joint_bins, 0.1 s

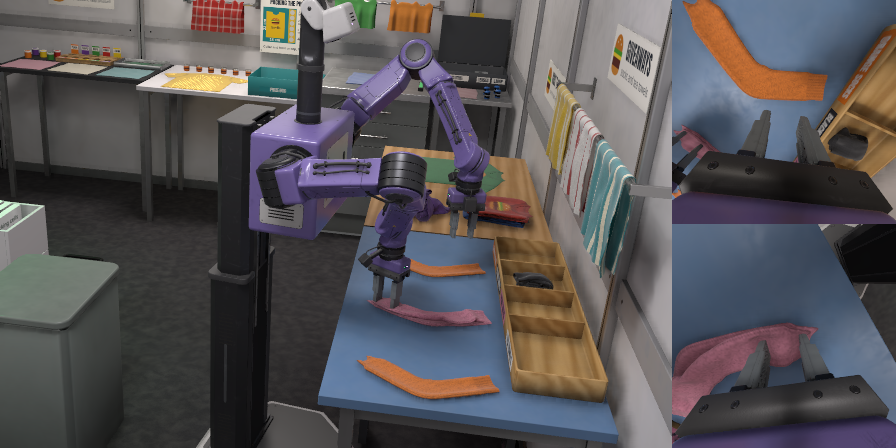R joints 108 17 50 128 -81 -62 57, 294 -48 817, 0 0 -100, -92 39 0, 42. L joints 143 27 24 117 -37 -55 -7, 444 196 932, 0 0 -100, 93 37 0, 38. Torso joints 745. Base. Camera 574 -1768 1709, -22 90 -37, 96 26 6

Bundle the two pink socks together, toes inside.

128 128 128 128 128 128 128 113 128 128 128 128 128 128 128 102 128 128 128 128
